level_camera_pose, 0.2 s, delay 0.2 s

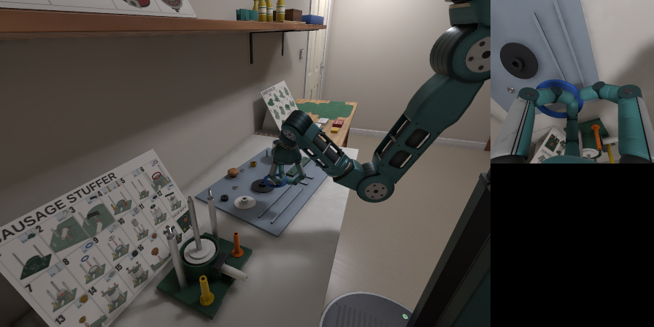R 107 446 681, -8 100 2, 5 3 -100, 6, tips 0 -6 136, 18 10 135, -7 4 137. Base. Camera 1414, -2 47 88, 100 5 0
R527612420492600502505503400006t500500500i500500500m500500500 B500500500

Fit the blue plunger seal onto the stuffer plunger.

R510598405484599503522506403000t500506496i494496497m508495493
